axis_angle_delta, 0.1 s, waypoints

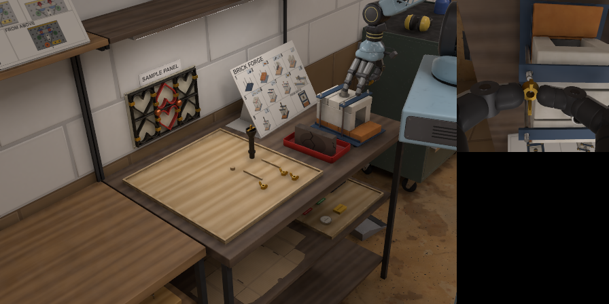R 407 -651 197, 3 5 -100, 42 91 6, 11, tips 0 -21 158, 30 101 174, 0 14 160, -30 100 174. Base. Camera 59 1307 1052, 38 -77 -51, -91 -42 -5

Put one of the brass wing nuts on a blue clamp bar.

position: 0.1 0.0 -1.8; rotation: 0.94 -0.25 -0.22 0.2; gripper: 0.0; thumb: 0.0 0.3 -0.1; index: 0.0 0.0 0.0; middle: 0.0 -0.4 -0.2; ring: 0.0 0.1 0.0
base: -0.1 0.0 0.0
